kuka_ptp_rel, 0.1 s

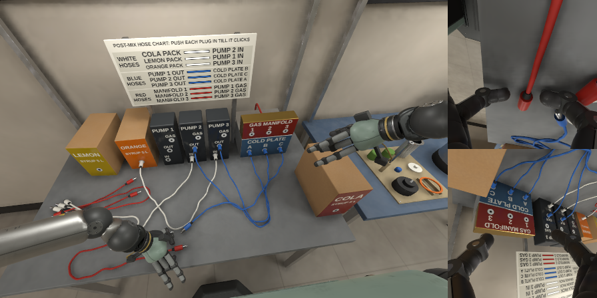R joints 105 99 -97 124 -57 9 -6, 490 -387 328, 54 38 -75, -58 82 0, 76, tips 0 -48 145, 23 103 129, 0 46 146, -23 103 129. L joints 51 59 -96 121 -43 -20 -34, 315 144 5, -1 -40 -91, 98 19 -10, 35, tips 0 30 129, 23 -100 131, 0 -22 131, -23 -98 133. Torso joints 814. Base. Camera 131 -11 739, 66 -8 -74, -13 -99 0

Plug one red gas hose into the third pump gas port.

R: GRIP(75.1)
L: GRIP(33.7)
